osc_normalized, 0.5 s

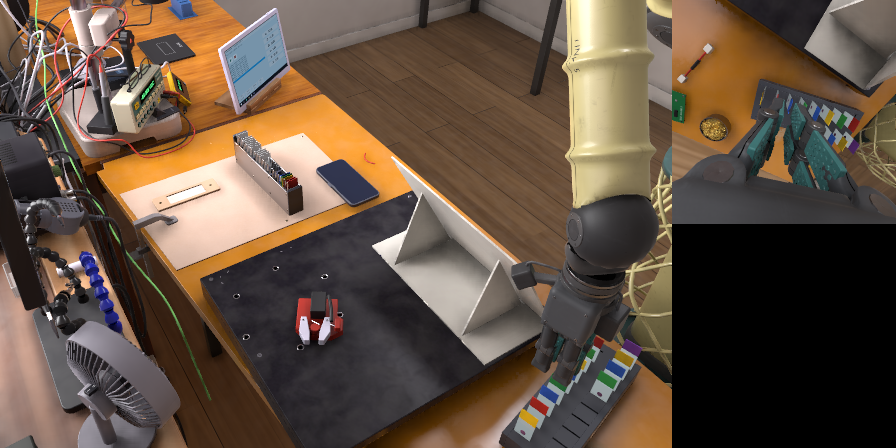R 640 -4 157, 1 0 -100, -99 -13 -1, 12. Base. Camera 1157 195 824, -46 -59 -67, -78 62 -1

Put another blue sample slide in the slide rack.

[-0.066, 0.002, -0.322, 0.001, 0.000, -0.006, 0.79, 0.000, 0.000, 0.000]
